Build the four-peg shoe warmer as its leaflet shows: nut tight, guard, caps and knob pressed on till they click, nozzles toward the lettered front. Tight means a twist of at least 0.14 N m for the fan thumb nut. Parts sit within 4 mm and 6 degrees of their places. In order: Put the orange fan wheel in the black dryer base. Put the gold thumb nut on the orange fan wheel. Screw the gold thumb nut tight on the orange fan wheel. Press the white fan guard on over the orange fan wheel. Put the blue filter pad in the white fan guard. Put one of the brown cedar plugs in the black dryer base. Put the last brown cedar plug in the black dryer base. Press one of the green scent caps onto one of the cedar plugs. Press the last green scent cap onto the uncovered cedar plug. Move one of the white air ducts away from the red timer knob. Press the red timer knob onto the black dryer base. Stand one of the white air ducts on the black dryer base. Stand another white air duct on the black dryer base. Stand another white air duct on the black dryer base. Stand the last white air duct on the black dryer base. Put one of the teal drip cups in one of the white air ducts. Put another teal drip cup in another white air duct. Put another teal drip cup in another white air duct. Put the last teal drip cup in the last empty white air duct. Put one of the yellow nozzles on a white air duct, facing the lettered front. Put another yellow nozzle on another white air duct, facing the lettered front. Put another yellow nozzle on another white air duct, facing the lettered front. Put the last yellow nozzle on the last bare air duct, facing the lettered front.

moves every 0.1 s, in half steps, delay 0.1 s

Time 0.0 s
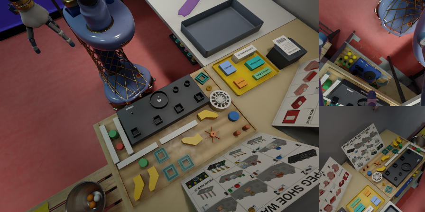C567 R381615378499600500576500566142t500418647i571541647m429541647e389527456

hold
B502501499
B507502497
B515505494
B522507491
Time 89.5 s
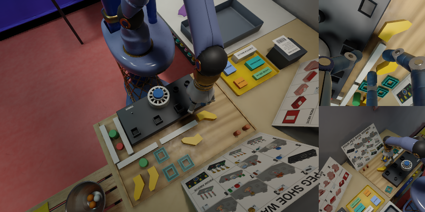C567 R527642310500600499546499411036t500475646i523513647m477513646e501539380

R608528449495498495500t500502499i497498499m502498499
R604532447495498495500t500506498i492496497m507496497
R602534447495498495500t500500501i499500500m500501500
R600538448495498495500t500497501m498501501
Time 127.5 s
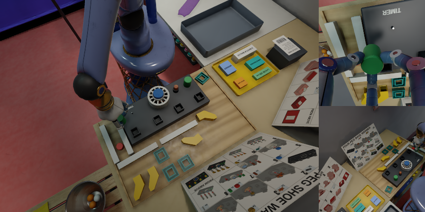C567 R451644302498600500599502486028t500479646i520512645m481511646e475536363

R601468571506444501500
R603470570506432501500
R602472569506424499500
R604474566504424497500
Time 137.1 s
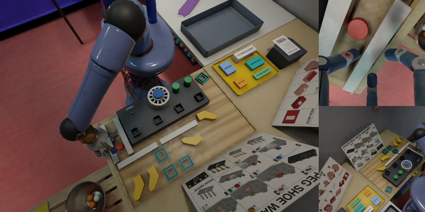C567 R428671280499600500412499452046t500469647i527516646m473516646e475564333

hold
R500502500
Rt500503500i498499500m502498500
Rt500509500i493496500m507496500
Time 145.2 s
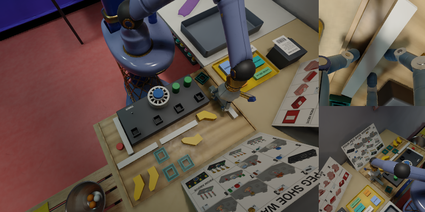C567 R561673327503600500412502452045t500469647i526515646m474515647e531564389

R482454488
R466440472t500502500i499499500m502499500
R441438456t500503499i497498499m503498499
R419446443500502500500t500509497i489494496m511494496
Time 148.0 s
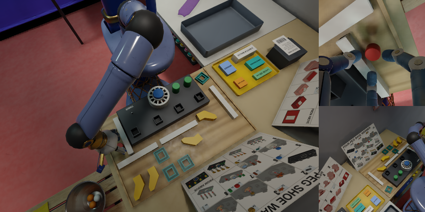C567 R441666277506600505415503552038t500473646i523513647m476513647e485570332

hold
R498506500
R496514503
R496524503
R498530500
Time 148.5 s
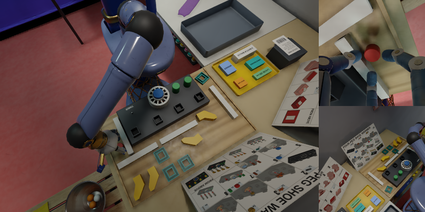C567 R441667277506600504415503552038t500473646i523513647m476513647e485570332

R500528500
R500518500498500502500
R500510500
hold
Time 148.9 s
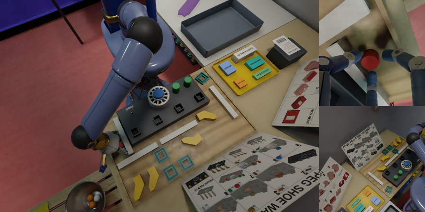C567 R440673277506600504415503552038t500473646i523513647m476513647e485573331

hold
Rt500502500i498499500m502499500
Rt500505500i496498500m504498500
Ri496498500m504498500
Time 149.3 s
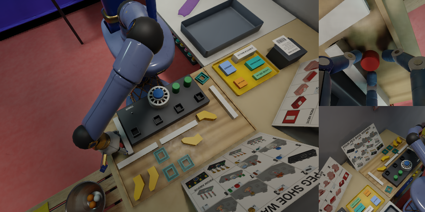C567 R440673277505600504415503552036t500474646i523513647m477513647e485573330

Rt500505500i496498500m504498500
Rt500499500i496498500m500499500
Ri496498500
Ri496497500
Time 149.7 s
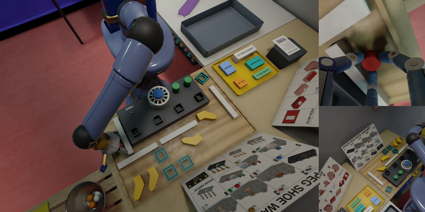C567 R440673277505600504415503552030t500476647i518510647m479513647e485573331

Rt500506498i494497497m508496497
Rt500515495i486492492m517490492
Rt500518493i482490489m521488489
Rt500516493
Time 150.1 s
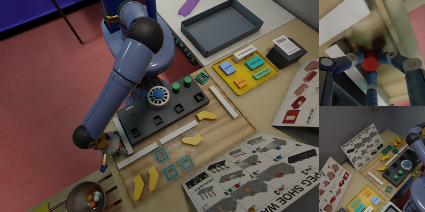C567 R441673277505600504415503552026t500478646i516509646m480512647e485573330

hold
hold
R500488500
R500470502
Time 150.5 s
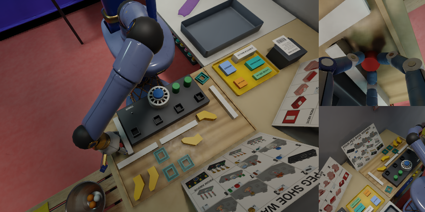C567 R441673277506600504415503552026t500478646i515509646m480512647e485573331

R503444504500496500500e506474515
R503426510500492500500t500507497i491495495m511494494e507464523
R512424527500486498500t500500501i498499499m503499499e513452535
R519434548502478498500t500496502i503502502m498502502e519444546
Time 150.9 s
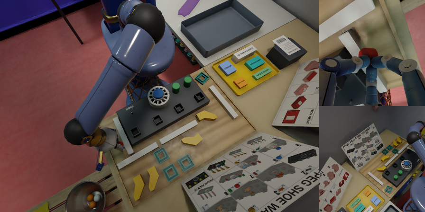C567 R441660279505600503413503548004t500488642i507504642m491505642e486567334

R530450573502466500500t500496502i504502502m497502502
R537468592500454500500t500499501i502501502m499500501
R542480601502448498500t500502500i499499500m502499500
R497500496500502500500t500497502i504502503m497502503
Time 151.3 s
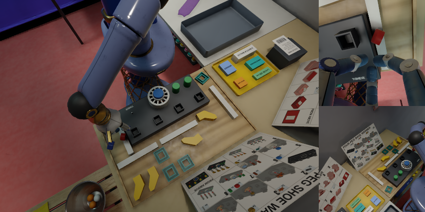C567 R449650298505600505402504517009t500486644i509505643m489506643e491549352

Rt500500502i501501503m499501503
Rt500501502i500500503m500500503
Rt500503501m503498501
Rt500505500i496497500m504497500
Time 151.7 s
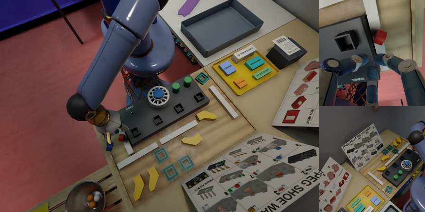C567 R447651292505600504404504528011t500485647i511506647m488507647e490553347

Rt500505500i495497500m505497500
Rt500505500i495497500m505497500
Rt500501500i500500499m501500500
R500492500498492500500t500493500i508505499m493504499
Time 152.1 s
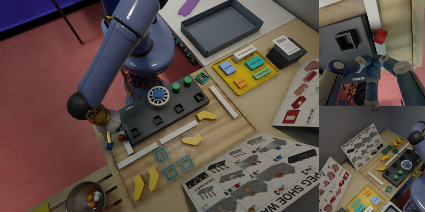C567 R447651292505600504404504528001t500491647i507504647m493504648e490553347

R500480500496480499500t500487500i512507499m488507499
R494470497489460495500t500483500i516509500m485509500
R484464490483438494500t500484499i515509500m485509500
R477472483481422493500t500490499
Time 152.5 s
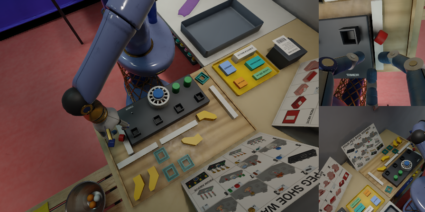C567 R446646291507600500400507505031t500475647i520511646m480511647e488550350

R477484479478412489500t500495500e443482500
R477498479476408489500
R479508483476408489500
R484518486474408489500
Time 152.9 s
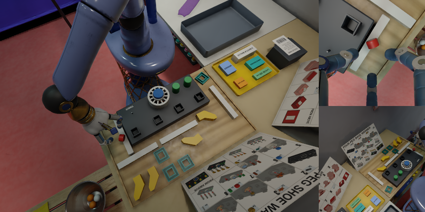C567 R441645287519598492425510435048t500468647i527516646m473516646e473545350

R488524489470410490500
R497528492469410492500
R503532495469410492500
R510538501473412492500
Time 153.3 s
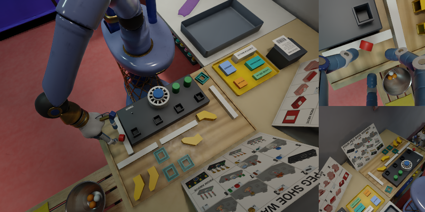C567 R441651285533594490484495401048t500468647i528516646m472516646e461547347

R515542504475420493500e471522478
R514538502479438495500
R512526500488460498500
R506514501494478499500
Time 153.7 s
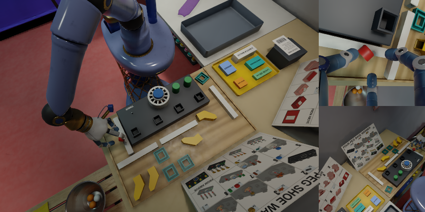C567 R444658285540591494527482406048t500468647i528516646m472516646e457550343

hold
hold
R504508501500498500500
R506518501500496500500
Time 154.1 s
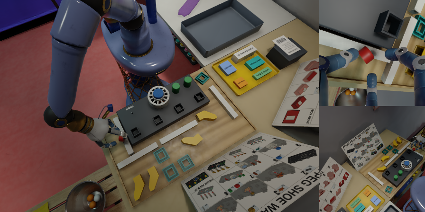C567 R444660286541591495534480408048t500468647i528516646m472516646e456552342

R510524499
R512526498500498500500
R510524501
R508520499
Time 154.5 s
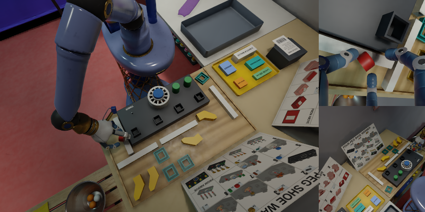C567 R446665286541591496536480409048t500468647i528516646m472516646e456554340

hold
R502502500
Rt500503500i499499500m502499500
Rt500508500i494496500m507496500
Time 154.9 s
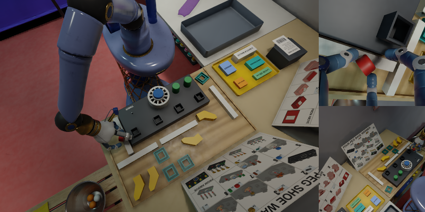C567 R447667286541591496536480409048t500468647i528516646m472516646e456555339

Rt500512500i491494500m510494500
Rt500505500i491495500
Rt500499500i496498500m500500499
Rt500503499m502497499
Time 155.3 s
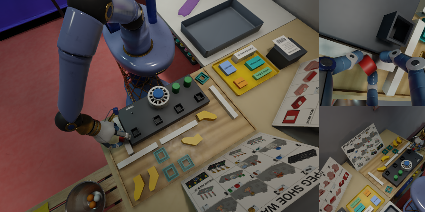C567 R447667286541591496536480409032t500475647i519511646m479513647e456555339

Rt500508497i497498498m505495497
Rt500511496i493496496m510493496
Rt500511496i491495496m512492495
Rm511490495
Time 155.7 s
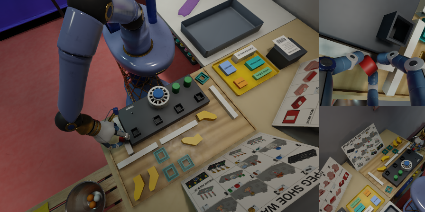C567 R447667286541591496536480409024t500478646i513507643m482515646e456555339

Ri497498499m508489496
Rm507488496
hold
R500498500
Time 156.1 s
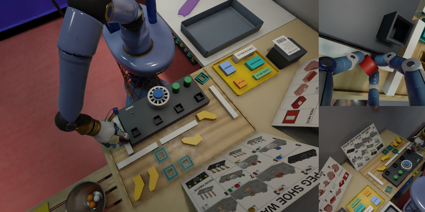C567 R447667286541591496536480409023t500478646i511506643m482515646e456555339

R500486500499500496500i499500499m507487495
R503468504499500492500
R507446519497498480500
R515434536495496466500
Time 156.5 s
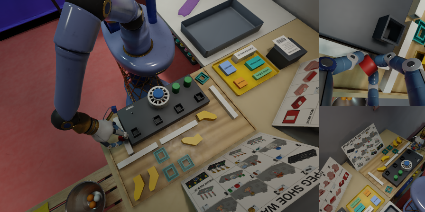C567 R448662286545589496535478409023t500477647i511506642m482514646e455553340

R530442552493496450500
R543460565493494438500i499500500m507487495
R550480570495494432500e445520496
R556494569497494432500
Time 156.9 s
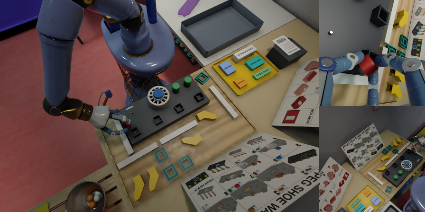C567 R456651298575566494526462411023t500477647i511506642m481513646e446549346

R559514562498496440500
R556530553497498452500
R537536535500498468500m507486495
R516532516499498482500
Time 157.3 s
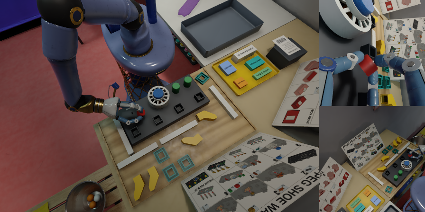C567 R469654311595532494511453412023t500477647i511506643m481513646e436558341

R505520505
hold
R500500500
hold
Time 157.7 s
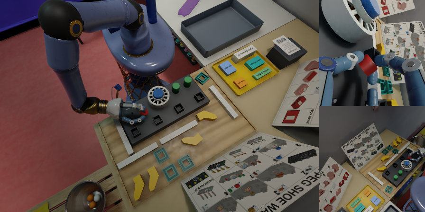C567 R470657312596527495509452413023t500477647i511507642m481513646e433564338

hold
R500504500501500504500
R500510500501500506500
R500510500501500508500
R502510500501500508500
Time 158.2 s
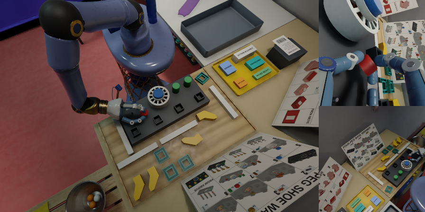C567 R470658312595530495510453412023t500477647i511507642m481513647e433564338

R502510500501500508500
R500510500499500508500
R500506500
R500506500
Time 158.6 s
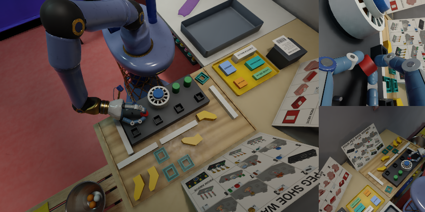C567 R470661312594535495513453412023t500477647i511507642m481513647e435563338

R500506500
R500506500
R500506500
R500498500
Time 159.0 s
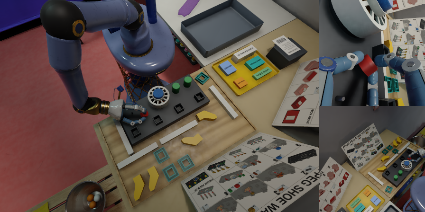C567 R470662312594535495513453413023t500477647i511507642m482513646e435564337

Rm506487496
hold
hold
hold
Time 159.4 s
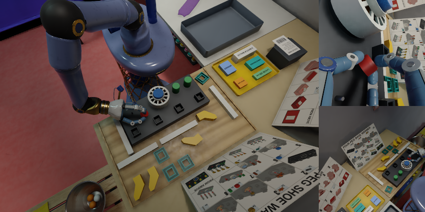C567 R470661312593535495513453412023t500477647i511507642m481513647e435564337

hold
Rt500507498m505493497
Rt500502500m501498500
Rt500499500i501500500m499500500
Rt500499499i502501500m498500500
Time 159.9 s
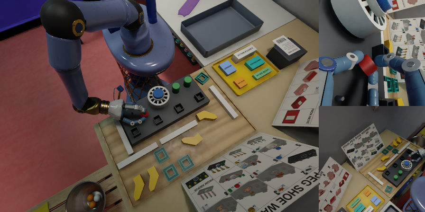C567 R470661312593535495513453412024t500476647i511507643m481514647e435564337

Rt500498499m498500500
Rt500498500i503502501m498501500
Rt500494500i509505502m494503500
Ri511506503m495502500
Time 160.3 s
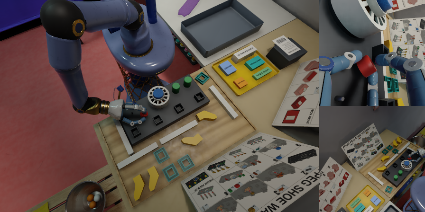C567 R470661312593535495513453412032t500472647i515509643m477515647e435564337

Rt500497500i510505503m497500500
Ri507504502
hold
hold
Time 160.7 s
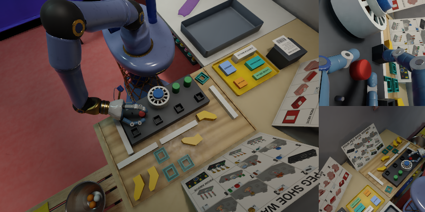C567 R470661312593535495513453412044t500469647i525514646m474515647e435564337

R502486500497494505500
R506468497491486511500
R519454489483474523500
R528446482474462532500
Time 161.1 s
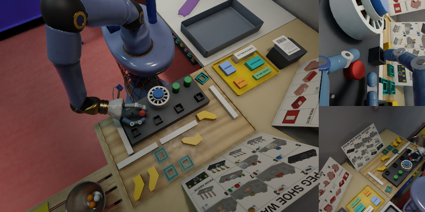C567 R471657312591541500522451416044t500469647i526515646m474515647e437560339

R529448480467454539500
R526450482464450543500
R515456490464450545500
R501460496464450545500
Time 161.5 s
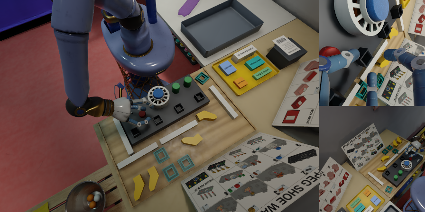C567 R476646308568571517568447450044t500469647i526515646m474515647e454543352

R488470504466448547500
R479482511466448547500
R476502515468448547500
R476522519470448549500
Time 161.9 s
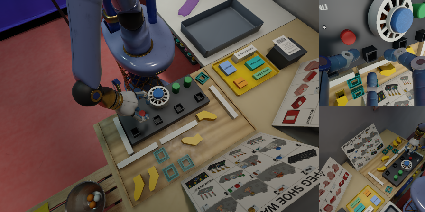C567 R471643309533593515594468494044t500469647i526515646m474515647e462535364

R484544516472450546500
R492558513473456540500
R497554508482470529500
R499540504490482516500
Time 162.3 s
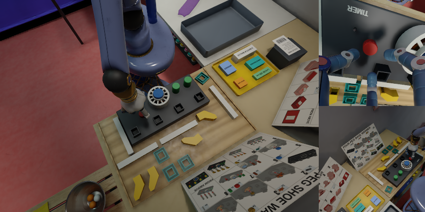C567 R468652311504600504596495527044t500469647i526515646m474515647e467533369

R498524502495492507500
hold
hold
hold
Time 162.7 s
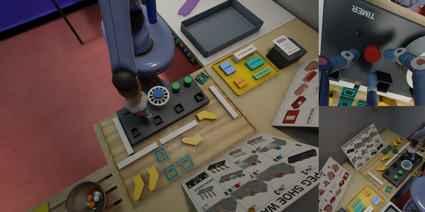C567 R468656312500600500595500532044t500469647i526515646m474515647e469533368

R502506500
R502514498
R500524498
R500530498
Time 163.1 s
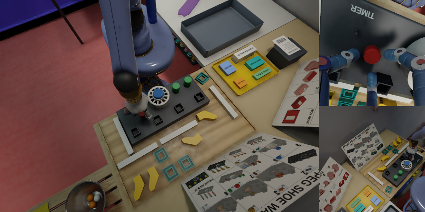C567 R468658311500600501595500532044t500469647i526515646m474515647e469534367

R500526500
R500518500
hold
hold
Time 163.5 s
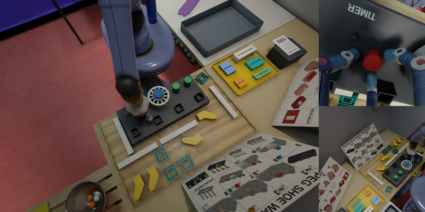C567 R468663311500600501595500532044t500469647i526515646m474515647e470536362

R500500500
Rt500506500i496498501m505497500
hold
Rt500506500i496497500m505497500
Rt500506500i495497500m505497500
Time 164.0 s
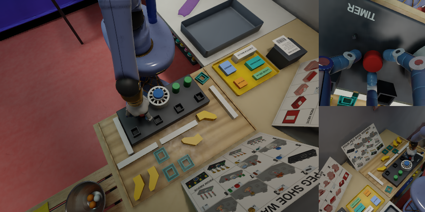C567 R468663311500600501595500532037t500474647i524514647m477513647e470536362

Rt500506500i495497500m505497500
Rt500506500i495497500m505497500
Rt500504498i494496497m505497497
Rt500512494i484490491m516491491
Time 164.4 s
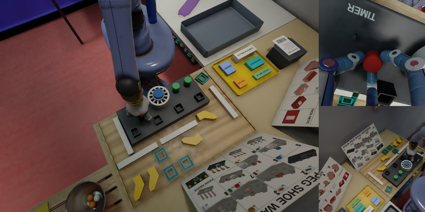C567 R468663311500600501595500532028t500479648i520512648m481511648e470536362

Rt500520489i475485484m524486484
Rt500522488i473484483m526485483
hold
hold
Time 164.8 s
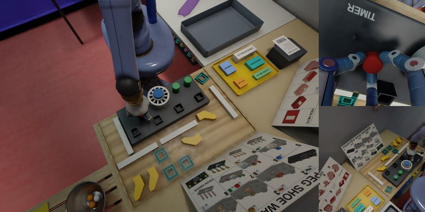C567 R468663311500600501595500532024t500481646i518511646m483510646e470536362

R500486500500498502500
R496472501500496502500i474484483
R482460504503492504500
R467456507503486506500
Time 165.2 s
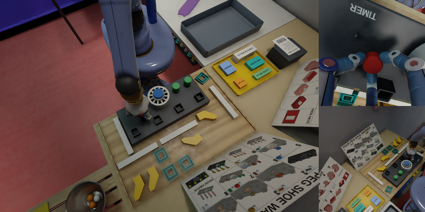C567 R468660311499600501594501534024t500481646i518511646m483510646e469535364

R452474507503484506500
R447496507501486506500
R462514503501492506500
R482522502501496504500
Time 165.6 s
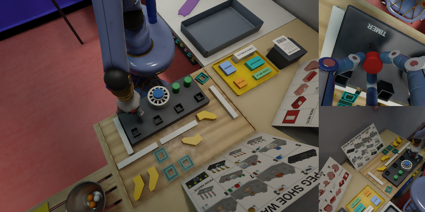C567 R458655313495600502590504544024t500481646i518511646m483510646e466533368

R494516501
Rm525487485
hold
hold
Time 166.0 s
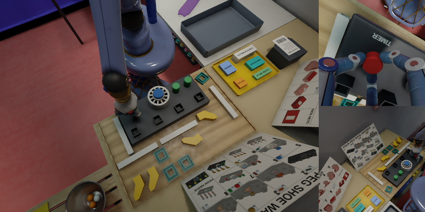C567 R456658313493600502589505545024t500481646i518511646m483510646e466534366

R500500500
R500504500502500498500e505504495
R502508500t500520490i475483483e505506489
R502512498502500498500e500506486
